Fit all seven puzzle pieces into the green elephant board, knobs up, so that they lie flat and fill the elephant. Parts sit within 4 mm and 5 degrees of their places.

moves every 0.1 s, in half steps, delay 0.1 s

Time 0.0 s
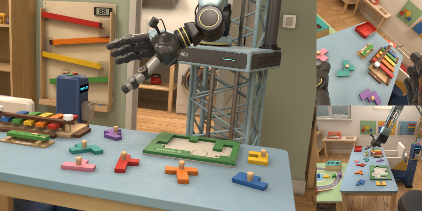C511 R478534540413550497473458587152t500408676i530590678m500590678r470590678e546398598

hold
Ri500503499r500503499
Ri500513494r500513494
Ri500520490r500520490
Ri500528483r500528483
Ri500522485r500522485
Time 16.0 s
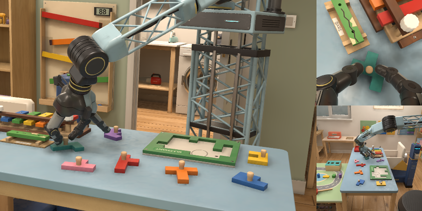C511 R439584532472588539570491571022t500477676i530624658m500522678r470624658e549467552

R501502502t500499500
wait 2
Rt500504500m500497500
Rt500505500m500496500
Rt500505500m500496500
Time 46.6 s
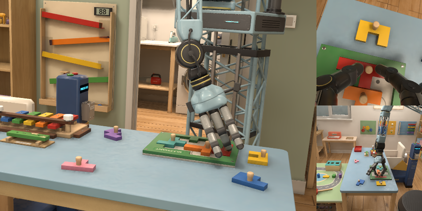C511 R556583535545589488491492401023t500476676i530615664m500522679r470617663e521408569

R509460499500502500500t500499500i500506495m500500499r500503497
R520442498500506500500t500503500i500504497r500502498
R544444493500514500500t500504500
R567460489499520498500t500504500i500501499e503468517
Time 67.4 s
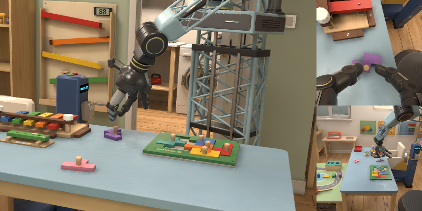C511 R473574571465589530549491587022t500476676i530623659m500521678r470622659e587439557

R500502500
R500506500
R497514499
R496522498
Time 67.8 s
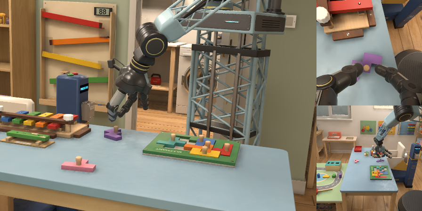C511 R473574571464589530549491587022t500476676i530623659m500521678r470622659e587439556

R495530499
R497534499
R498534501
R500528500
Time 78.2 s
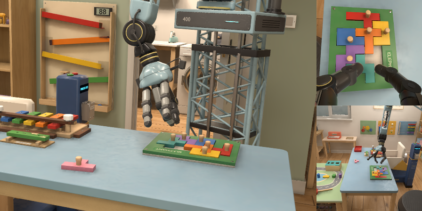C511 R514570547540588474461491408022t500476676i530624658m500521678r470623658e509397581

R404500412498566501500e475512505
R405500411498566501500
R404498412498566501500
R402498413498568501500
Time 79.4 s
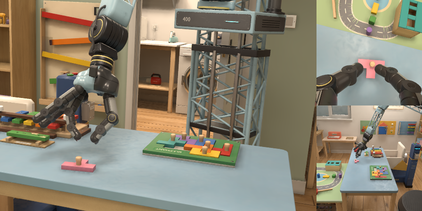C511 R460572497488588454401492511022t500476676i530623658m500521678r470624657e498410579

R491510492499506503500
R498506497
hold
hold
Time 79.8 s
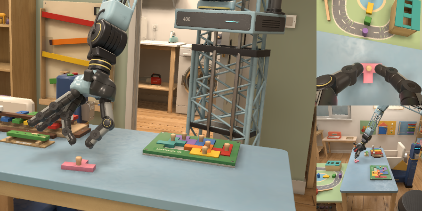C511 R458574495485588455402491516022t500476676i530623658m500521678r470624657e499413577

hold
R500502500
R498506501
R496514500
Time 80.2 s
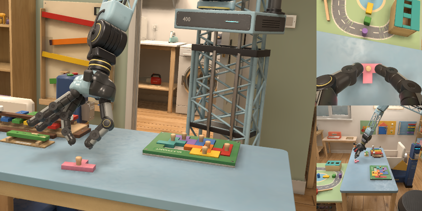C511 R458574495485588455402491516022t500476676i530623658m500521678r470624657e500413576

R496524500
R496534500
R498538501
R497534499
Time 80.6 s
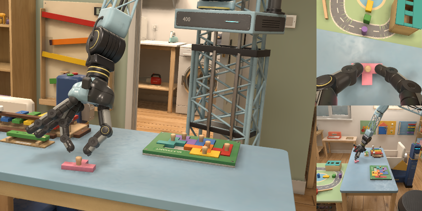C511 R457579495485588455402491516022t500476676i530623658m500521678r470624657e500417575

R500530500
R498520501
R501512502
hold
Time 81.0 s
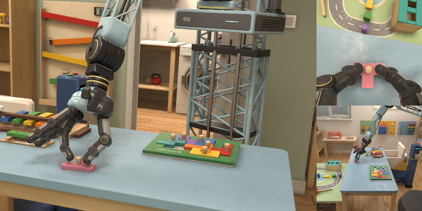C511 R457585495485588455402491516022t500476676i530623658m500521678r470624657e501422572

R500502500
hold
hold
Rt500503500m500496500
Rt500504500m500494500
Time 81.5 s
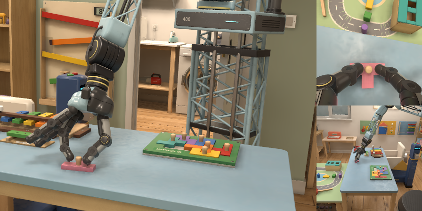C511 R457585495485588454402491516022t500476676i530623658m500521678r470624657e502423572

Rt500504500
Rt500504500m500494499
Rt500504500m500494499
Rt500501500m500498499
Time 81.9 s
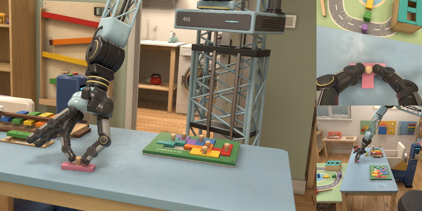C511 R457585495485588454402491516012t500480676i530623658m500516679r470624657e502423572

Rt500503499i500499500m500494498r500497503
Rt500504498i500495504m500492497r500493506
R500498500t500505498i500493506m500491497r500493506e509500495
R500490500i500495504r500492506
R503470501t500504499i500497502m500493498r500492506
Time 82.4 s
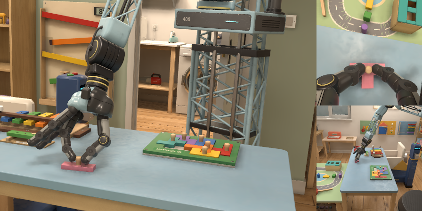C511 R457584495485588455402491515011t500480676i530615665m500515678r470618662e502423571

R507446505t500503499i500499501m500496498r500492506
R522436515500502500500r500493505
R544442528r500496502
R567460540500504500500i500502499r500499500
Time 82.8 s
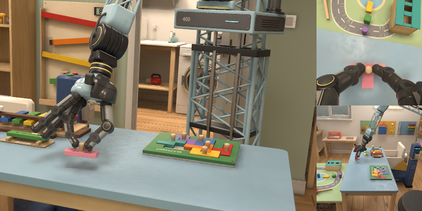C511 R459574497484588454402491516012t500480676i530614666m500515678r470610669e504414574

R579480549500504500500e591456482
R586494557502506499500m500494498e578466487
R593500566502506499500t500504499r500499501e571470491
R604500569500506500500i500500499m500493498r500497502e588470489
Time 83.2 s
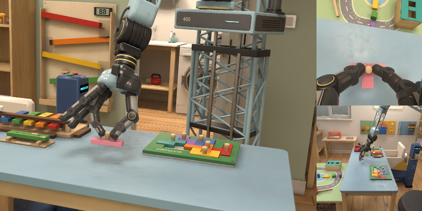C511 R475570507483588455402491520011t500480676i530614666m500515678r470609668e521405571

R614502573501508502500t500505498i500499500m500492497r500495503
R613502571503508501500i500499501r500494503
R611502572503508501500i500501499r500495503e619488490
R608502572500506500500r500496502e619494494
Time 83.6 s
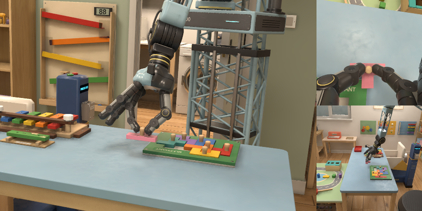C511 R498570522481588456403491525011t500481676i530609670m500515678r470604671e542400568

R606502568500506500500e614498497
R595504561500506500500e599500500
R570508545e576506500
R546516531502502499500
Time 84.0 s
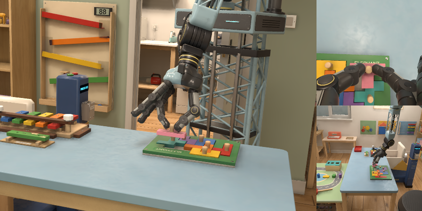C511 R518571535479587457405491529011t500481675i530606671m500515678r470601673e564399568

R522514515t500504499m500493498
R507510505t500503499i500507495m500496499r500503499
R501504502i500508494r500506497
Ri500509494r500507497
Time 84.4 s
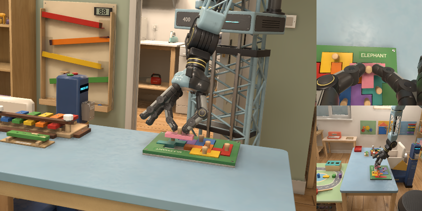C511 R522573538479588457405491529011t500480676i530607671m500515678r470603672e570401567

Rr500505497
hold
Ri500505496r500502498
R499502498
R499504498501502502500
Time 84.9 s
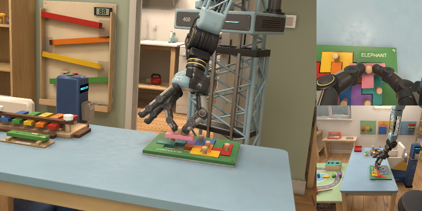C511 R522573538479588457405491529011t500480676i530613666m500515678r470608669e570401567

R497512499
R497516499503502501500
R496520498
R497522499503500501500
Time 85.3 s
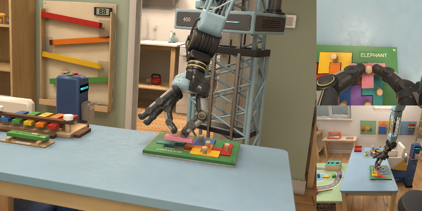C511 R522575538478588458405490530011t500480676i530613667m500515678r470610668e571403566

R500520500501500502500
R500514500
R500510500
R501508502
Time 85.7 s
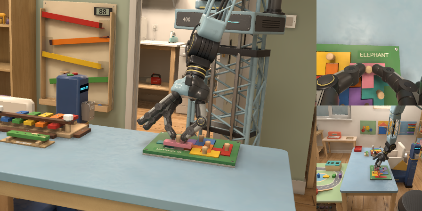C511 R522579538477588459405489530011t500480676i530613667m500515678r470610668e571407564

R500508500
R500508500
R498510501
R500510500
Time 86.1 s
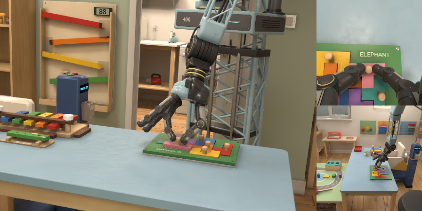C511 R522581538477588459405489530011t500480676i530613667m500515678r470610668e571409563

R500508500e504512495
R501506502e507510496
R501504502e503506498
Re502504499
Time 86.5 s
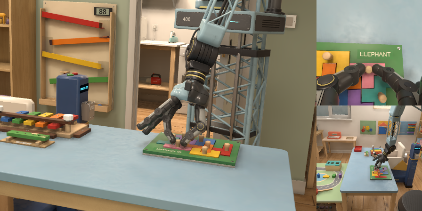C511 R522583538477588459405489530011t500480676i530613667m500515678r470610668e572411562

hold
hold
R500502500t500501500i500502499m500497499
Rt500499500i500501500m500499500
Rm500501500
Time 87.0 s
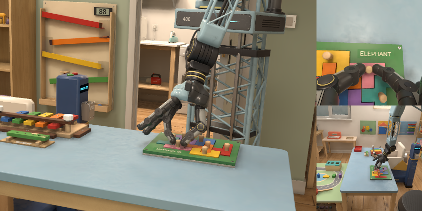C511 R522583538477588459405489530011t500481675i530613667m500516678r470610668e572411562

hold
Rt500498500m500501500
Rm500501500
R498500501t500494501m500505500
Rt500493501m500504500
Rt500493501
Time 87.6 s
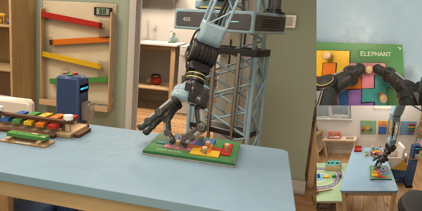C511 R522583538477588459405489530015t500479675i530612667m500518679r470610668e572411562

Rm500500499
R502498499t500491500i500505496m500505499r500505496
R502490499t500487501i500507494m500508500r500510493
R500474500t500486500i500506495m500510500r500510493
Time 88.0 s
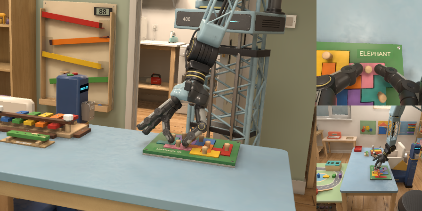C511 R521583538477588459405489530024t500474675i530613667m500521678r470611667e572411562

R498456501t500495500r500509493
R498440501t500501500i500505496m500503500r500506495e498440529
R500432504t500504500e500432537
R506428519i500505496e503428542
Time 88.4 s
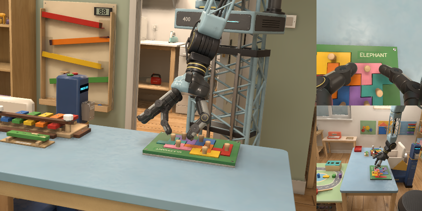C511 R521575538477588459405489530043t500464676i530614666m500530678r470622659e571403566

R510430541i500505496r500501499e507428544
R515436558i500505496e512434544
R518446563i500505496e514446540
R515464549i500505495e512464530
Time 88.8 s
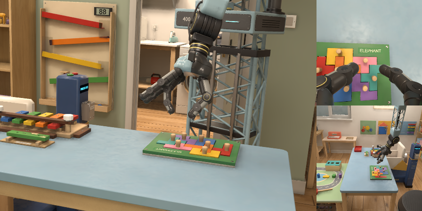C511 R523560545477588459405489530040t500467676i530619662m500531678r470624657e573388575

R506482531i500504496e507482517
R503494512i500504496e501494506
Ri500503497e501498502
hold
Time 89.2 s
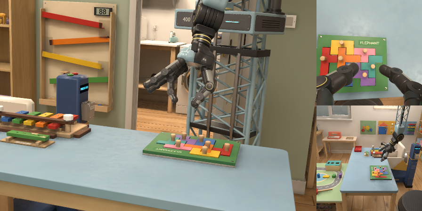C511 R525555552477588459405489530040t500467676i530620661m500531678r470624657e574383579

hold
Ri500503497
Ri500503497
Ri500503497
Ri500503497
hold
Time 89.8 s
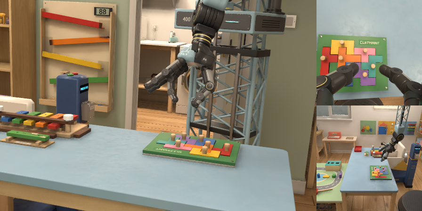C511 R526555552477588459405489530040t500467676i530616664m500531678r470624657e575383579

Ri500505496
hold
hold
Ri500505496
Ri500504496
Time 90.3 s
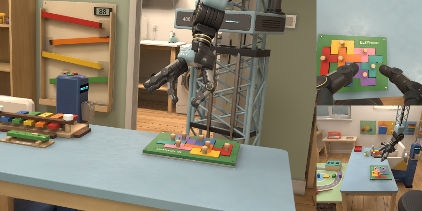C511 R526555552477588459405489530040t500467676i530620661m500531678r470624657e575383579

hold
Ri500504496
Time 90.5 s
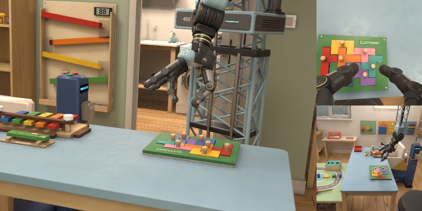C511 R526555552477588459405489530040t500467676i530622660m500531678r470624657e575383579

done
